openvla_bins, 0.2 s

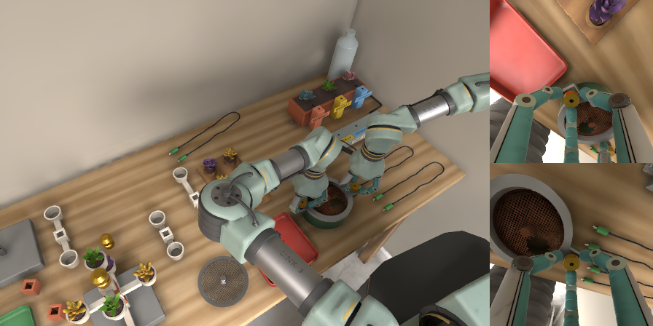R 316 65 1014, -4 60 80, 92 -29 26, 31, tips 0 -24 146, 20 12 147, -20 12 147. L 159 107 975, -4 60 80, -34 -76 56, 31, tips 0 23 147, 21 -12 147, -21 -12 147. Base. Camera 918, 3 -60 -80

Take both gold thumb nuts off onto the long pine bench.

128 128 128 124 175 192 56 128 128 128 128 128 128 128 128 128 128 128 128 125 175 189 56 128 128 128 128 128 128 128 128 128 128 128 128
